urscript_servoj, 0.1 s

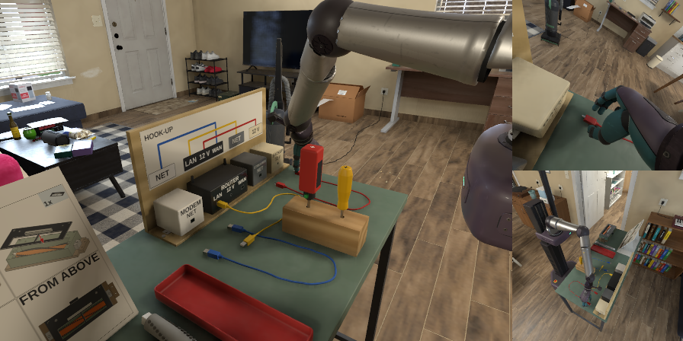R joints 5 83 -34 64 -6 23 97, 620 -337 794, 17 -1 -98, -7 -100 0, 29, tips 15 25 124, 23 69 125, 6 69 125, -10 40 66, -21 39 59. Torso joints 778. Base. Camera 160 583 1261, 52 -74 -43, -82 -57 -2
servoj([0.0816, 1.4491, -0.5997, 1.1165, -0.1106, 0.4054, 1.6925])
rq_move(177)
set_thumb([0.015, 0.025, 0.124])
set_index([0.023, 0.069, 0.125])
set_middle([0.006, 0.069, 0.125])
set_ring([-0.010, 0.040, 0.066])
set_little([-0.021, 0.039, 0.059])
set_torso([0.778])
set_base([0.000, 0.000, 0.0000])

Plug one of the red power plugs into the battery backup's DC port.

servoj([0.0798, 1.4985, -0.6112, 1.0862, -0.0986, 0.3997, 1.7244])
rq_move(198)
set_thumb([0.015, 0.029, 0.124])
set_index([0.023, 0.064, 0.125])
set_middle([0.006, 0.064, 0.125])
set_ring([-0.010, 0.040, 0.067])
